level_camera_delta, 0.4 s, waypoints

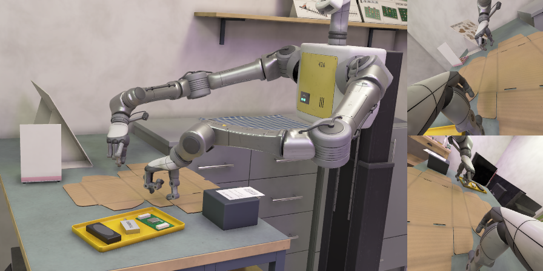R -260 491 1654, 6 99 -11, -7 -10 -99, 27, tips 15 20 122, 17 81 124, 7 47 80, -11 43 71. L -98 490 1358, -6 99 11, 87 10 -49, 28, tips 15 -20 122, 16 -81 124, 6 -47 81, -11 -43 72. Base. Camera 522, 1 22 98, 100 -6 0

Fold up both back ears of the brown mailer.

R501530498501499500499t500501501i500500500m500500500r500500500 L500532499501500500501t500500500i500500500m500500500r500499500 B500500500
